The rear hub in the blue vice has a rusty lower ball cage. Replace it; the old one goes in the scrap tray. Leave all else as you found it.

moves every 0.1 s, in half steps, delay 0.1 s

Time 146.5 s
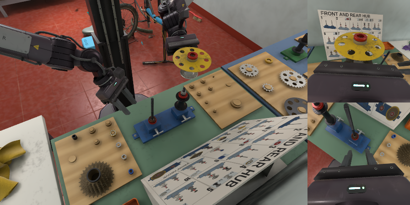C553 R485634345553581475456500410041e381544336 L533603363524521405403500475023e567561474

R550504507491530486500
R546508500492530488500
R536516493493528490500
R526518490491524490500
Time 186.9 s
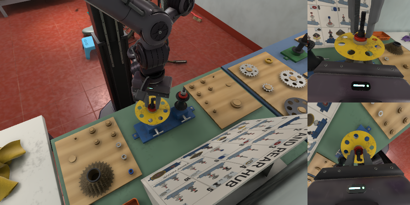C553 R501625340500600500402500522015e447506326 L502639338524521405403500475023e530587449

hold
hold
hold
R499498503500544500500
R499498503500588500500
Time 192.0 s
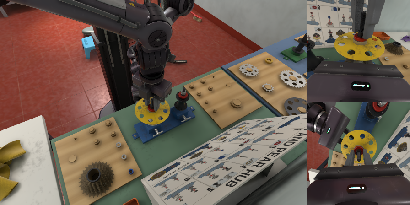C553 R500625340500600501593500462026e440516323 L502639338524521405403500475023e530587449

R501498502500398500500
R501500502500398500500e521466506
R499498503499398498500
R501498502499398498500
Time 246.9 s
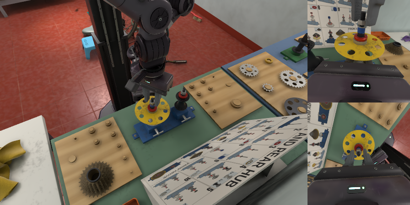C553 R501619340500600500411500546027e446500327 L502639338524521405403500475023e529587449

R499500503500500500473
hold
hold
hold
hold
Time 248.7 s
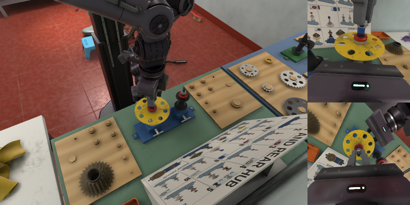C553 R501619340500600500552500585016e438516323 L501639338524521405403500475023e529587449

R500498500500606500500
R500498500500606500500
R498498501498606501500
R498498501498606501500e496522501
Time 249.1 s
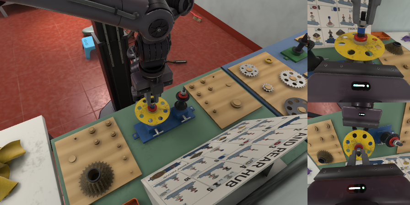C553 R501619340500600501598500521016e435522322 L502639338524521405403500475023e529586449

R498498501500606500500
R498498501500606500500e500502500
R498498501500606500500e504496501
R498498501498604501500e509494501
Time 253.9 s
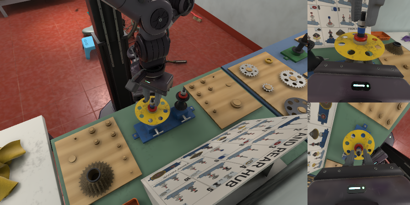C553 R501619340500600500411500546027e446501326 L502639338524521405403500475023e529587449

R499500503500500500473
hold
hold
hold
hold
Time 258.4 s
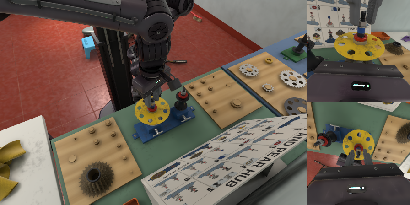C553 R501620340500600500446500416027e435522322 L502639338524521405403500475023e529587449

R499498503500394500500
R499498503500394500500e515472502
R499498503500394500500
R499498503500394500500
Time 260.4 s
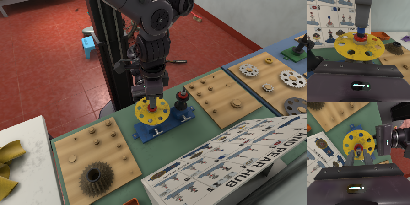C553 R501619340499600500469500595027e446501327 L502639338524521405403500475023e529587449

R498500501500394500500e500498500
R499498503500402500500e497508497
R499500503500440500500
R499500503500480500500
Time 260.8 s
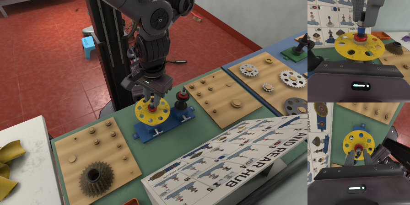C553 R501619340500600500413500549027e446501326 L502639338524521405403500475023e529587449

R499498503
R499498503500500500473
hold
hold
hold
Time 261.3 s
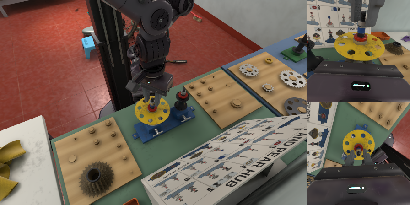C553 R501620340500600500411500546027e446501326 L502639338524521405403500475023e529587449

hold
hold
hold
hold
R499498503500544500500
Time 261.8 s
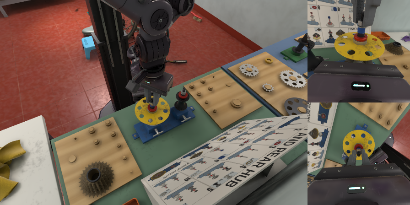C553 R501620340500600500411500546016e446501326 L502639338524521405403500475023e529587449

R499498503500590500500
R499498503500606500500
R499498503500604500500
R499498503500604500500
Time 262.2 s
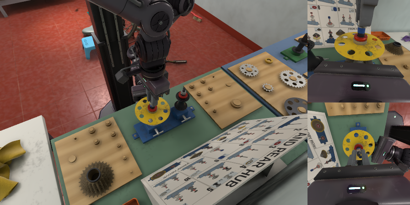C553 R501620340500600500465500594016e442508324 L502639338524521405403500475023e529587449

R499498503500606500500
R499498503500606500500
R499498503500606500500
R499498503500606500500
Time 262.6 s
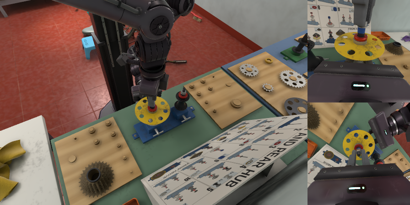C553 R501620340500600500543500590016e438515323 L502639338524521405403500475023e529587449

R499498503500606500500
R499498503500606500500e494524500
R499498503500606500500
R499498503500606500500
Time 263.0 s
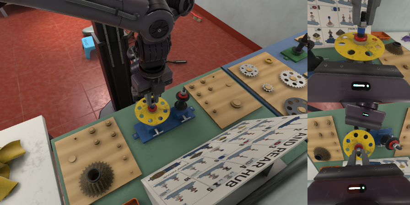C553 R501620340500600500595500531016e436521322 L502639338524521405403500475023e529587449

R499498503500604500500
R499498503500606500500e503504501
R499498503500606500500
R499498503500606500500e500500500
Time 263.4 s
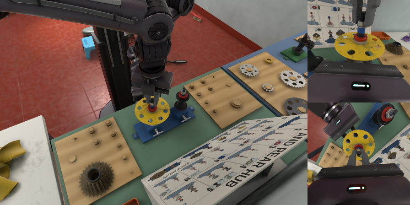C553 R501620340500600500588500453016e434525322 L502639338524521405403500475023e529587449

R499498503500606500500e504498501
R499498503500604500500e502494499
R499498503500606500500e504498501
R499498503500606500500e503504501
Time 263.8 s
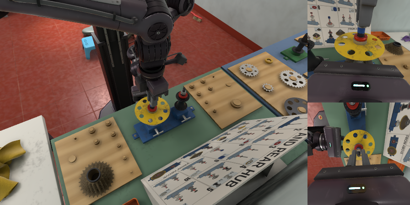C553 R501620340500600500527500404016e434524322 L502639338524521405403500475023e529587449

R499498503500606500500e503504501
R499498503500606500500e503506501
R499498503500606500500e504498501
R499498503500604500500
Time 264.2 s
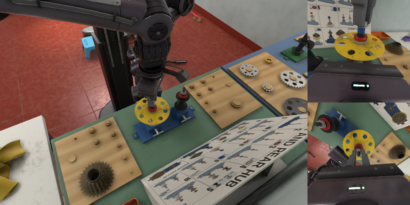C553 R501620340500600500449500414016e434524322 L502639338524521405403500475023e529587449

R499498503500598500515e501510502
R498498501500562500511
hold
hold
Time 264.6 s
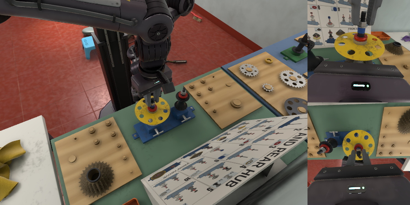C553 R501620340500600500416500446027e434526323 L502639338524521405403500475023e529587449

hold
R499500503500500500500
hold
hold
hold
R501498502
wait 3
R499498503500456500500
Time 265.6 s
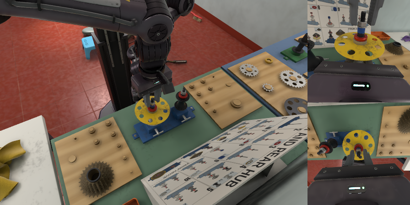C553 R501620340500600500416500446027e434526323 L502639338524521405403500475023e529587449

R499498503500410500500
R499498503500394500500
R499500503500396500500e510472499
R499500503500396500500
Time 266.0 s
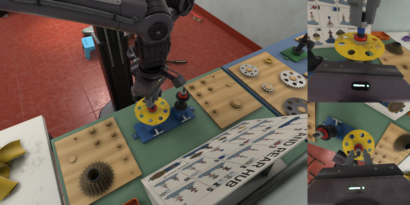C553 R501620340500600500464500407027e435521322 L502639338524521405403500475023e529587449

R501498502500394500500
R499498503500394500500e513472502
R499498503500394500500
R499498503500394500500
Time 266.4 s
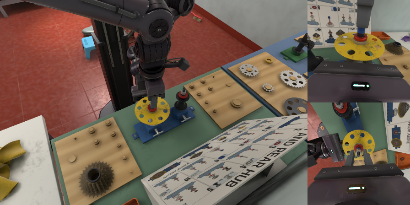C553 R501620340500600501542500409027e438515323 L502639338524521405403500475023e529587449

R501498502499394498500e516468505
R501498502499394498500
R499498503500396500500
R499498503500396500500e519470509
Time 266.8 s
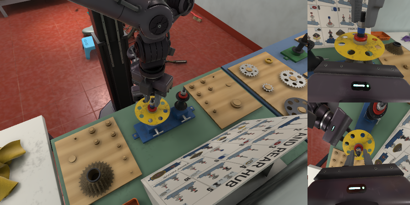C553 R501620340500600501595500468027e441509324 L502639338524521405403500475023e529587448

R499498503500394500500
R499498503499394498500
R499498503499394498500
R499498503500394500500e513486508
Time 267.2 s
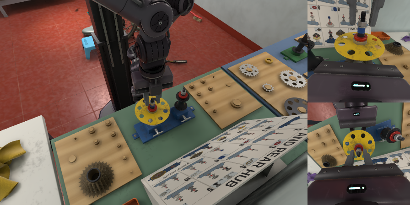C553 R501620340500600500589500546027e445502326 L502639338524521405403500475023e529586448

R499498503500394500500e503504501
R498500501500396500500e500502500
R498498501500396500500e503498501
R499498503500394500500e503500501
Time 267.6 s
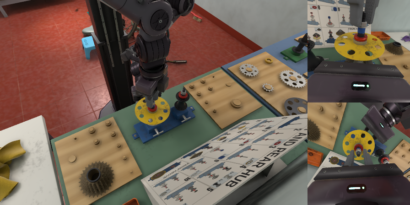C553 R500620340499600500529500596027e446501326 L502639338524521405403500475023e529587449

R501498502499394498500e503498501
R500500500499394498500e500498500
R499498503500394500500e499508498
R499498503500394500500e503502501
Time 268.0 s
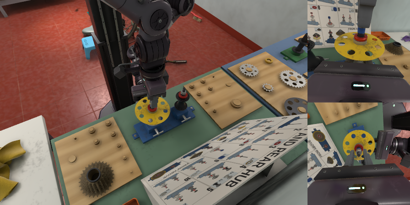C553 R501620340500600500450500587027e446501326 L502639338524521405403500475023e529587449

R500498500500402500500e500502500
R499500503500440500500
R499498503500480500500
hold
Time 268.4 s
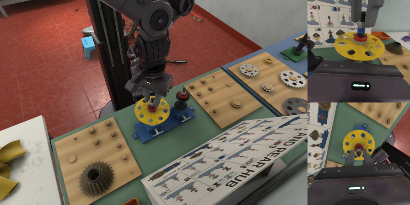C553 R501620340500600500411500546027e446501326 L502639338524521405403500475023e530587449

R499498503500500500473
hold
hold
hold
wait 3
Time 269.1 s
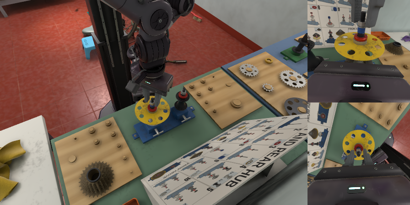C553 R501620340500600500411500546023e446501326 L502639338524521405403500475023e530587449

hold
hold
hold
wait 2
R499500503500544500500
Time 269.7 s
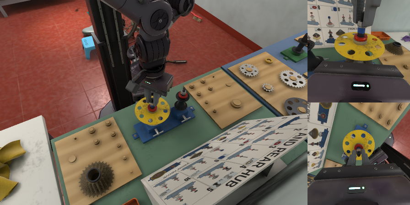C553 R501620340500600500411500546016e446501326 L502639338524521405403500475023e530587449

R499500503500590500500
R499500503500606500500
R499500503500606500500
R499500503500606500500
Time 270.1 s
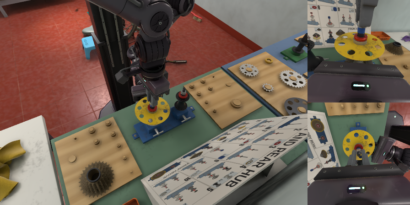C553 R501620340500600500465500594016e442508324 L502639338524521405403500475023e530587449

R499500503500606500500
R499500503500604500500
R499500503500604500500
R499500503500606500500
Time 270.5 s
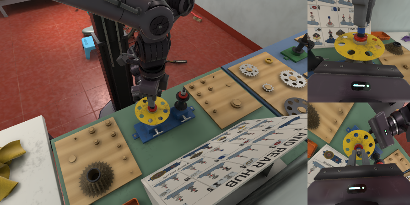C553 R501620340500600500543500590016e438515323 L502639338524521405403500475023e530587449

R499500503500606500500
R499500503500606500500e489526499
R499500503500606500500
R499500503500606500500
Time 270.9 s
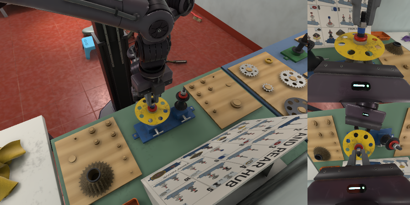C553 R501620340500600500595500531016e435522322 L502639338524521405403500475023e529587449

R499500503500606500500
R499500503500606500500e503504501
R499500503500606500500
R499500503500606500500e500500500
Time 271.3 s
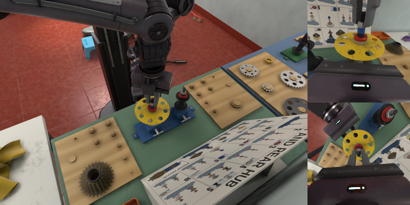C553 R501620340500600500588500453016e434525323 L502639338524521405403500475023e529587449

R499500503500606500500e504498501
R499500503500606500500e500502500
R499500503500606500500e500500500
R499500503500608500500e503502501
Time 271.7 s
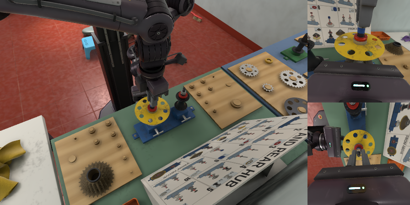C553 R501620340500600500528500404016e434524322 L502639338524521405403500475023e529587449

R499500503500608500500e504498501
R499500503500608500500
R499500503500608500500e503504501
R499500503500608500500e503502501
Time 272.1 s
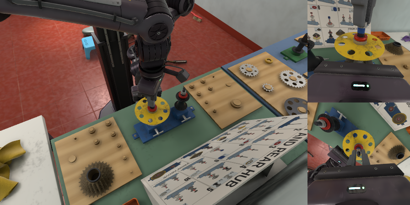C553 R501620340500600500451500413016e434525323 L502639338524521405403500475023e529587449

R499500503500600500500
R498500501500564500500
R498500501500526500500
hold
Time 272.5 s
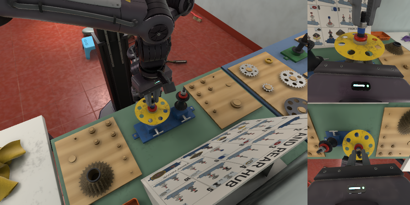C553 R501620340500600500416500445017e434527323 L502639338524521405403500475023e529587449

hold
R498500501500502500514
R498500501500502500510
hold
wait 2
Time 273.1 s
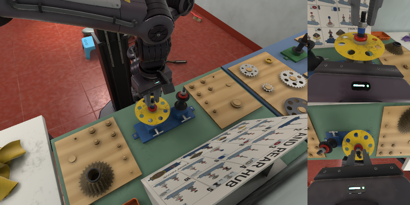C553 R500620340500600500416500446027e434527323 L502639338524521405403500475023e529587448

hold
hold
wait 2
R501476504500488500514e503480497
R499456503500478500525e505458494
